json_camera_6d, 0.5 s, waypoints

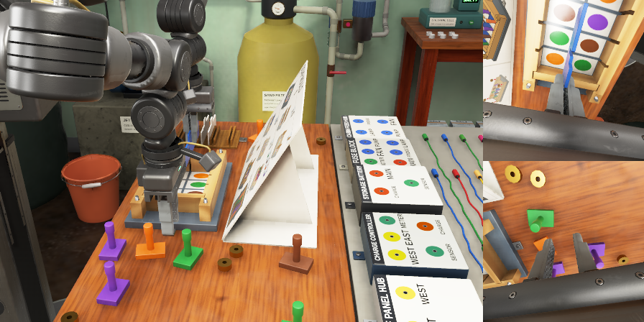R -126 106 901, 2 89 45, -10 45 -89, 29. L -119 -57 1216, 2 89 46, -100 -3 9, 3. Base. Camera 624, -2 -89 -45
{"right": {"position": [-0.126, 0.106, 0.901], "rotation": [0.995, 0.030, -0.096, -0.099, 0.453, -0.886], "gripper": 0.029}, "left": {"position": [-0.119, -0.057, 1.216], "rotation": [-0.092, 0.460, -0.883, -0.996, -0.028, 0.090], "gripper": 0.003}, "base": [0.000, 0.000, 0.000]}

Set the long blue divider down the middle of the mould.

{"right": {"position": [-0.126, 0.106, 0.901], "rotation": [0.995, 0.030, -0.097, -0.100, 0.454, -0.886], "gripper": 0.029}, "left": {"position": [-0.138, -0.009, 1.171], "rotation": [-0.101, 0.453, -0.886, -0.995, -0.033, 0.097], "gripper": 0.000}, "base": [0.000, 0.000, 0.000]}
